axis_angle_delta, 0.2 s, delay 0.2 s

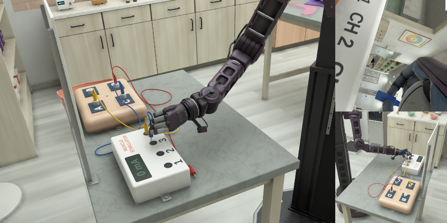R 515 -381 103, 57 -77 -29, 82 49 31, 3, tips 14 26 91, 16 45 92, 5 38 52, -9 36 47, -18 35 43. Base. Camera 1048 155 582, -66 -57 -49, -61 78 -9

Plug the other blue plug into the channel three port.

position: -0.3 0.1 -0.1; rotation: -0.21 0.98 -0.01 8.9; gripper: 0.0; thumb: 0.1 0.8 -0.4; index: 0.2 -0.9 -0.6; middle: 0.0 0.0 0.0; ring: 0.0 0.0 0.0; little: 0.1 0.0 0.1
base: 0.0 0.0 0.0
